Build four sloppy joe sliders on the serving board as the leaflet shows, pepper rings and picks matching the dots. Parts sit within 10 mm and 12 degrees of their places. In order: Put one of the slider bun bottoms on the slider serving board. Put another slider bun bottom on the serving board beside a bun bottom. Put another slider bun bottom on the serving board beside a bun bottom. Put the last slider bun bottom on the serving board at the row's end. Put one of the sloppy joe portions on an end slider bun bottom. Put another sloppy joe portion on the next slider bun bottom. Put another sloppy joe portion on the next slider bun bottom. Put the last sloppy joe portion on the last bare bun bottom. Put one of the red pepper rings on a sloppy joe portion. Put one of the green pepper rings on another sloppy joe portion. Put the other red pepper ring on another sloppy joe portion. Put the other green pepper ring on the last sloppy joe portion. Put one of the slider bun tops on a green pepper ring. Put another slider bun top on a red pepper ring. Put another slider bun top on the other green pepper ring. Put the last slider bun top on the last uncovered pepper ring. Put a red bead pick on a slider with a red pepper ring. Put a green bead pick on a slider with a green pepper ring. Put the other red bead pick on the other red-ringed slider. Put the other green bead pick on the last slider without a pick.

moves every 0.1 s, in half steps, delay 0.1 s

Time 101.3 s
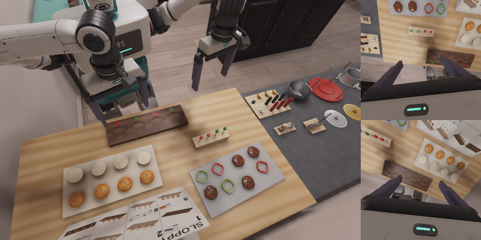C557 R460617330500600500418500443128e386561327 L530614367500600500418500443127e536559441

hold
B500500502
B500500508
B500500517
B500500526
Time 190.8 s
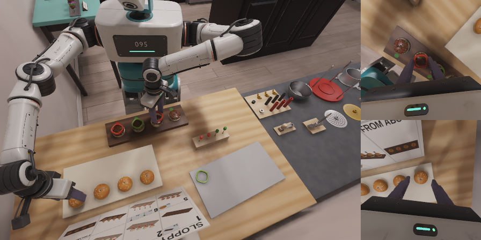C557 R410671276500600500400500504074e392601350 L479667362501600499457500410048e548573370

L497504502
hold
hold
L502512499503498501500
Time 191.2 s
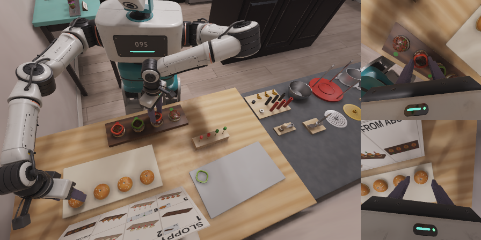C557 R410671276500600500400500504074e392601350 L478668363500600499457500410048e548573369

L502522499
L501518497
L499510498500500500519
hold
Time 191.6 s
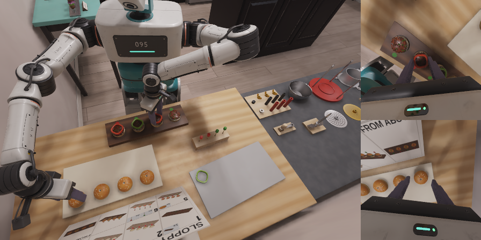C557 R410671276500600500400500504074e392601350 L478671362500600501458501409048e548575368

hold
hold
L500498500
L500484500
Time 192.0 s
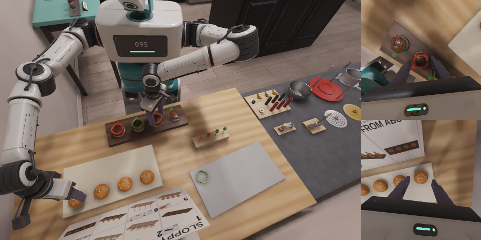C557 R410671276500600500400500504074e392601350 L478672362500600501458501409067e548576368

L504472495
L525470469500498500500
L548476442500496500500
L560488427500496500500e544508516
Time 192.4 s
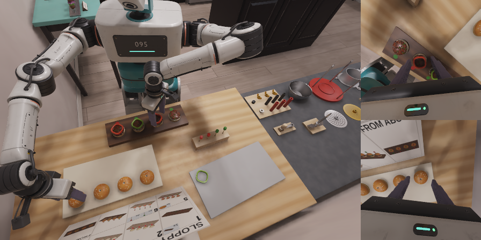C557 R410671276500600500400500504074e392601350 L483665356500600501459500409067e554575371

L563500422500496500500e538514513
L564506419499494498500
L566508418499494498500
L566506418499496498500
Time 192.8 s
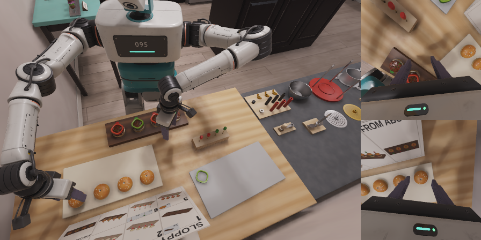C557 R410671276500600500400500504074e392601350 L498666338500600501463501407067e561579373

L567506420499496498500
L566506418497494499500
L564508419497494499500e501514494
L564508419500494500500
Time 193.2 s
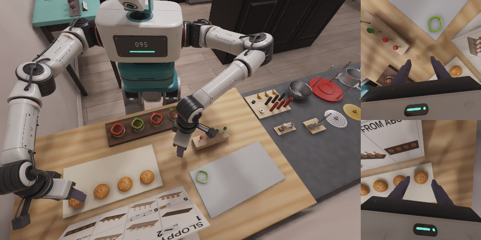C557 R410671276500600500400500504074e392601350 L512668320500600501466501406067e563584372

L563506418
L562508420497496499500
L557510426497494499500
L541512446
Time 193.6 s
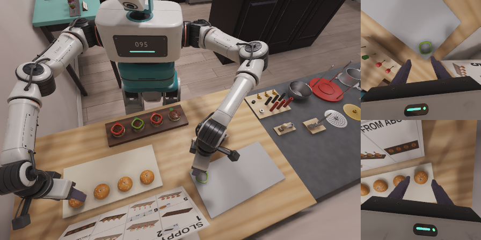C557 R410671276500600500400500504074e392601350 L526670303499600501470501405067e560590368

L521512467
L509508484
hold
hold
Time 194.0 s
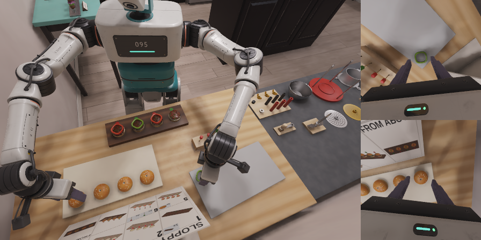C557 R410671276500600500400500504074e392601350 L529671298499600501470501405067e558593366

L500498500499498498500
hold
hold
L497514499
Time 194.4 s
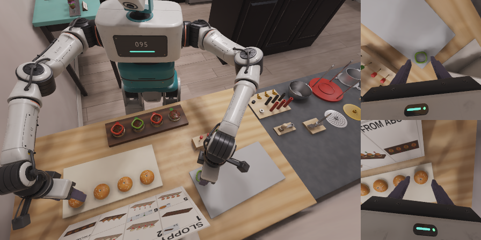C557 R410671276500600500400500504074e392601350 L529671298500600500471501404067e558592367

L496528501498502501500
L498540501
L503542501
L500534500
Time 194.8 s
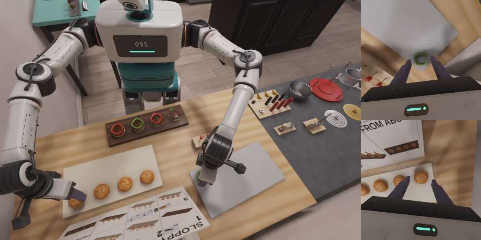C557 R410671276500600500400500504074e392601350 L529679299500600500470500405067e559596366

L500522500
hold
hold
L500500500500500500478
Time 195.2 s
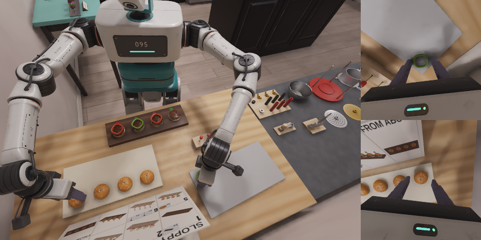C557 R410671276500600500400500504074e392601350 L529682299500600500470500405067e559597366

hold
hold
hold
hold
hold
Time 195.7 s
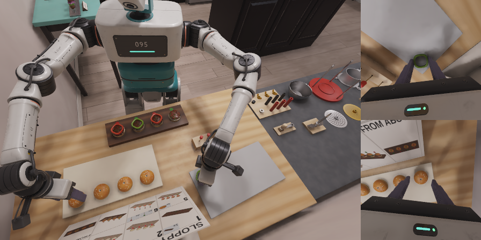C557 R410671276500600500400500504074e392601350 L529682299500600500470500405048e559597366

L498498501
L496486508
L492472520
L480466549500502500500e528464524
L468468579500504500500e538454535
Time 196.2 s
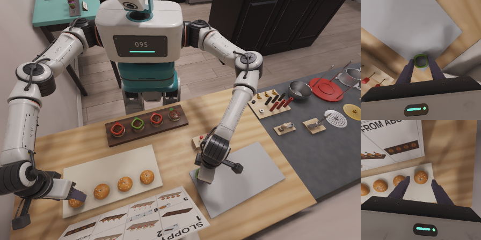C557 R410671276500600500400500504074e392601350 L527678302500600500470500405048e562593369

L462476595500506500500
L459482601503506501500
L458486603503506501500
L458486603503506501500
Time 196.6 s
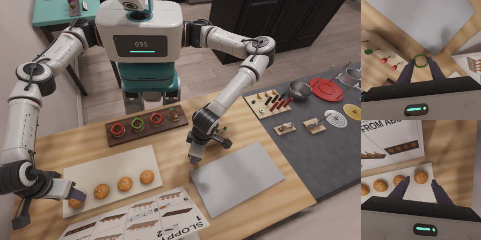C557 R410671276500600500400500504074e392601350 L519673323500600499466499406048e570585376

L458486603503506501500e515476523
L458486603503506501500e509474521
L458486603503506501500e503478515
L458486603e501480512
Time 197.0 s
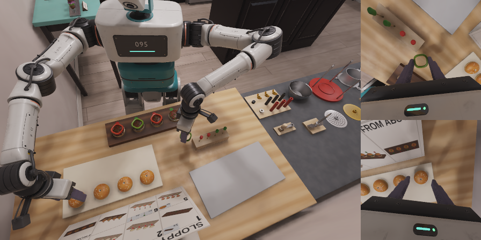C557 R410671277500600500400500504074e392601350 L510670345500600499461499408048e573580381

L458488600501504502500e496478508
L459492594501506502500
L468498571503506501500
L481504544
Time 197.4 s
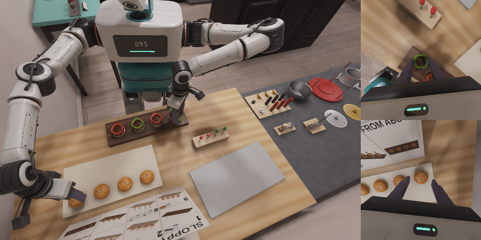C557 R410671277500600500400500504074e392601350 L501667366500600499458499409048e571576382

L492504520
L497502507
hold
hold
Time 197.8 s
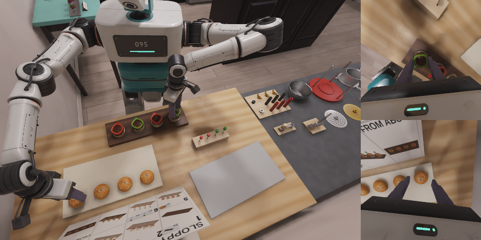C557 R410671276500600500400500504074e392601350 L499668370500600500457500410048e570576381

R499514498
R499528498 L500502500
R500540500 L500512500
R500542500 L498520501
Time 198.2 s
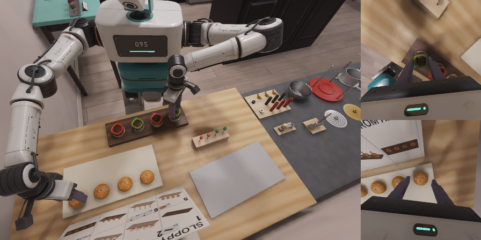C557 R410676276500600500400500504074e393604349 L499669370500600500457500410048e570576381

R500534500 L500518500
R500520500 L500510500
R500508500 L500504500
R500502500
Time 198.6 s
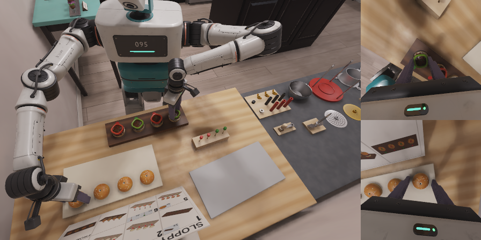C557 R410682276500600500400500504074e393607349 L499672370500600500457500410048e569578380

hold
R500500500501500502470 L500500500500500500519
hold
hold
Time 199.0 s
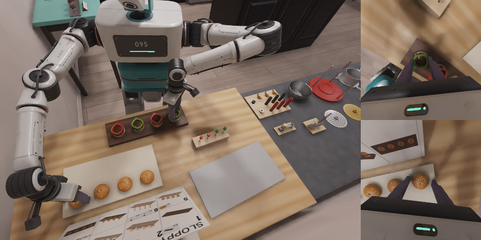C557 R410682276500600500400499504074e394607349 L499672370500600500457500410048e569578380

hold
hold
hold
R500490500 L505494497499502498500
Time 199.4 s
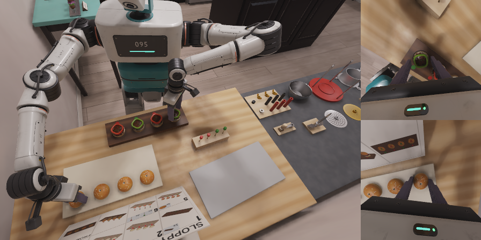C557 R410682276499600500400499504049e394607349 L499672370500600500457500410067e569578380

R501476502 L514484493498504497500
R513456513 L534476482494512494500
R532442534 L561472469490522492500e536492543
R550444553 L580474461488528489462
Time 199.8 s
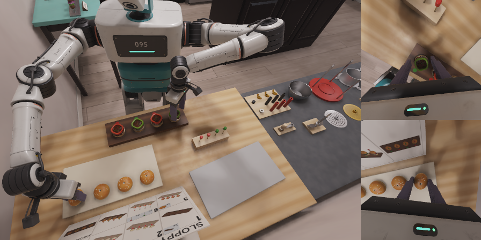C557 R413673280499600500400499504047e389600350 L507667366503600496449498414067e574576385

R564462568e460446519 L586478460487530487500
R571482575e472458516 L587482461486532486500
R574492578502500499500 L587482464486532486500
R576496579 L585482465486532486500
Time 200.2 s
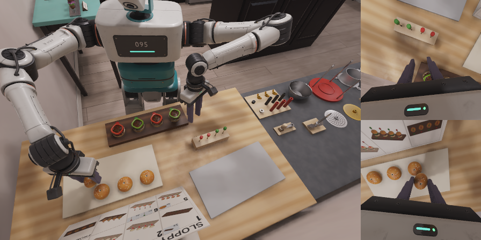C557 R428668295499600499400499504047e382591354 L526663357509598484430495429029e586580399

R575496577 L585482465486532486500
R576496579 L586482467486532486500
R575496580 L586482470486530486500
R574496578 L583484474486530486500
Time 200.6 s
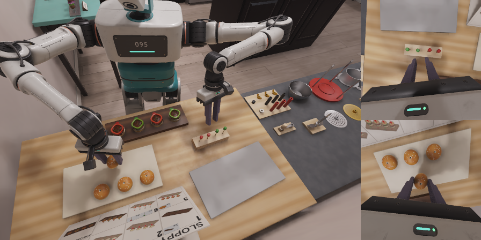C557 R445667313499600499400499504047e384587354 L544659350513595470414496449029e596591415

R575498577e533478500 L580486476486530486500
R574496578 L567492482488524486500
R574496578 L546500489492516491500
R572496577 L524502493497510495500
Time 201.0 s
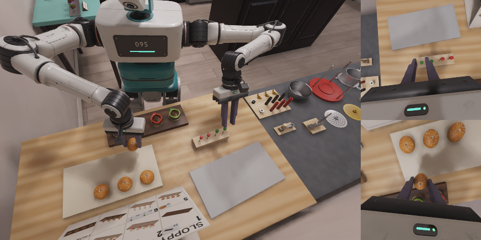C557 R461666330499600500400499504047e392582354 L559657346514591460406499466029e600602428

R574496578 L509502496498504497500
R575496577 L502500499
R575496577
R574496578
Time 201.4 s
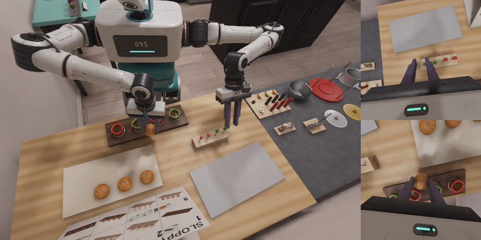C557 R478665347499600500400499504047e405580354 L560657346515590459406500467029e600603429

R574498578e571486513
R572498577
R570500573
R560502561
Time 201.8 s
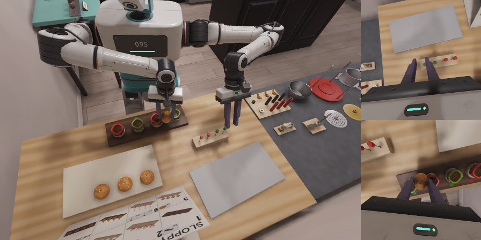C557 R494665364499600500400499504047e422578357 L560657346515590459406500467029e600603429

R539506541
R522506522
R508504509
hold
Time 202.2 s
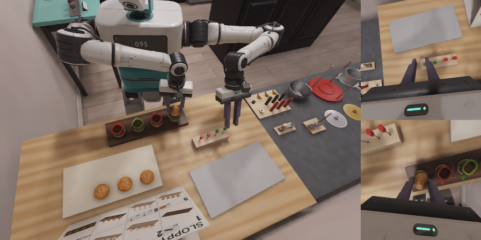C557 R500666370499600500400499504047e428579359 L560657346515590459406500467029e600603429

hold
hold
R499512498
R499522498
R500518500
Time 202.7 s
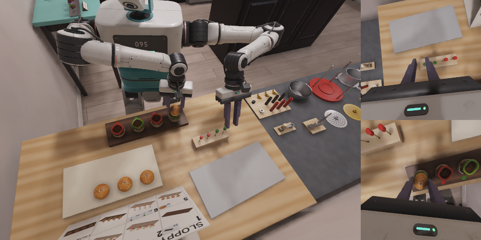C557 R499668370500600500400500504047e428580359 L560657346515590459406500467029e600603429

R500510500499500498527
R500506500
R500502500500500500500
hold
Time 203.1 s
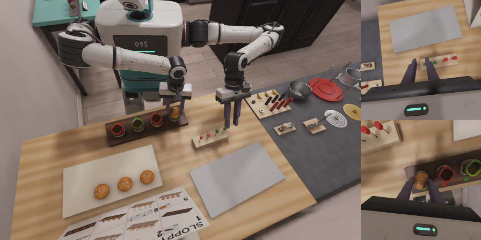C557 R499670370500600500400500504061e428580359 L560657346515590459406500467029e600603429

hold
hold
R500498500
R500484500
R499466496
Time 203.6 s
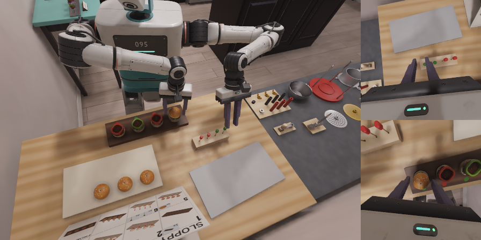C557 R499669370500600500400500504074e428580359 L560657346515590459406500467029e600603429

R493446478500498500500
R485438459500494500500
R475462433500492500500e464492493
R467492411500490500500e464510485
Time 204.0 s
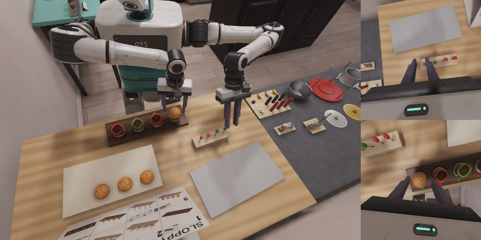C557 R497658364501600500400501501074e422577358 L560657346515590459406500467029e600603429

R465510401500488500500e465524480
R464518399500488500500e471528481
R463522400500488500500
R464520402498488501500
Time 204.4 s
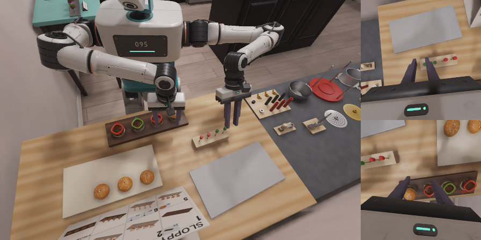C557 R489660342501600500400501492074e415583354 L560657346515590459406500467029e600603429

R464520402498490501500
R465520401498488501500
R465520401498488501500
R464520402498488501500
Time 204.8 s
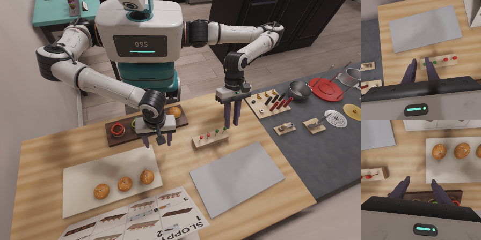C557 R481665320500600501401500483074e414590352 L560657346515590459406500467029e600603429

R466522405497488499500
R470522412497490499500
R477520433497492499500
R488518460
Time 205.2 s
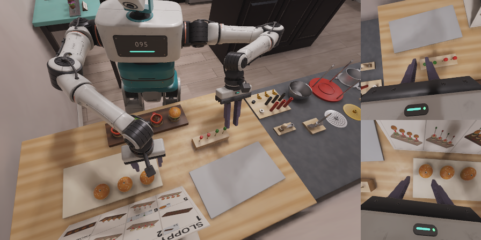C557 R474669300500600501403500475074e419598351 L560657346515590459406500467029e600603429

R495510482498498501500
R501502494
hold
hold
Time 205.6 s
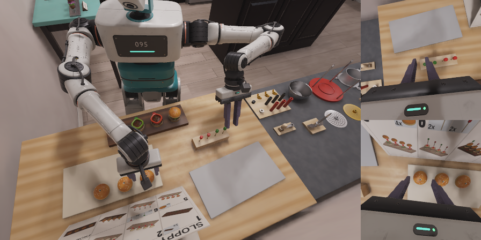C557 R473671297500600500404500474074e421600351 L560657346515590459406500467029e600603429

R501512502
R502526503
R502538503
R501542502499500498500
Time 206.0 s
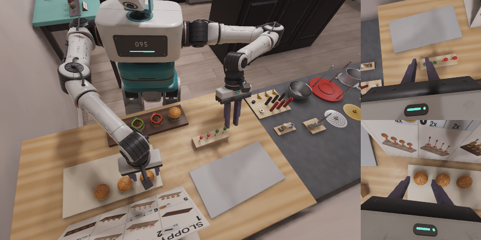C557 R473675297500600500404500474074e421602351 L560657346515590459406500467029e600603429

R500534500
R500522500
hold
hold
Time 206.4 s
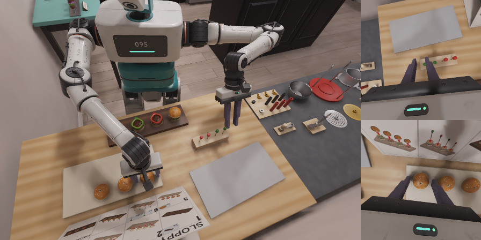C557 R473682297500600500404500474074e420605351 L560657346515590459406500467029e600603429

R500500500500500500471
hold
hold
hold
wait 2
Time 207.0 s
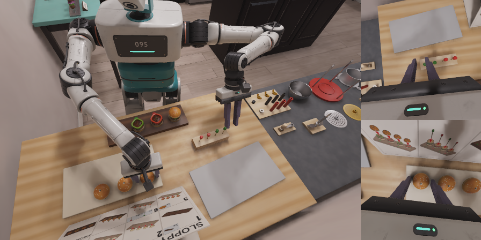C557 R473682297500600500404500474056e420605351 L560657346515590459406500467029e600603429

R501498502 L499500498
R501488512 L487498494
R502476525 L472498490
R505470554e457458497 L449496481
